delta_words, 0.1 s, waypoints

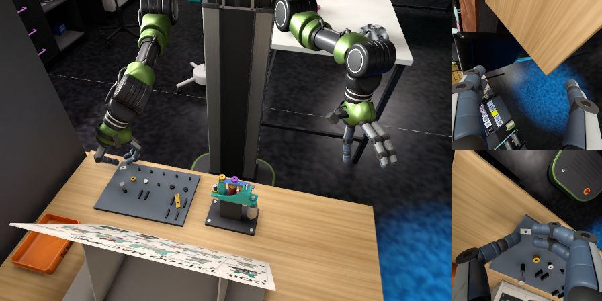R -301 657 581, -4 100 -3, 89 5 45, 15, tips 0 -17 130, 12 16 131, -12 15 131. L 342 525 480, 21 72 -66, -21 70 69, 126, tips 0 75 145, 12 -74 147, -12 -74 147. Base. Camera 1533, 1 72 69, 100 -1 0

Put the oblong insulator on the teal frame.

R down 15 near 1 open 1t500500500i500500500m500501500 L right 1 tipaway 0i500500500m500500500 B500500500
